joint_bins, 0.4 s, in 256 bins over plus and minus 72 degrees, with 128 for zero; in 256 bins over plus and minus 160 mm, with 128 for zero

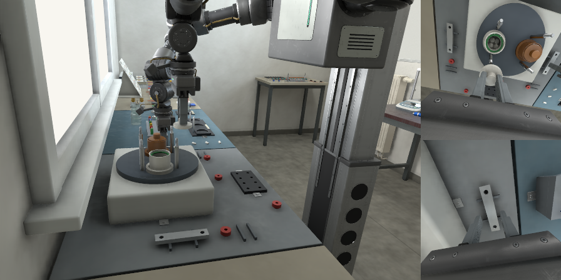R joints 78 26 -123 86 -51 -8 -31, 497 -248 56, 0 0 -100, 3 -100 0, 40. L joints 97 7 -111 104 -69 2 8, 460 62 244, -1 0 -100, 3 -100 0, 21. Torso joints 895. Base. Camera 554 829 454, -21 -92 -33, -98 21 4

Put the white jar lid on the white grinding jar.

128 128 128 128 128 128 128 93 123 126 123 105 132 132 108 28 128 128 128 128
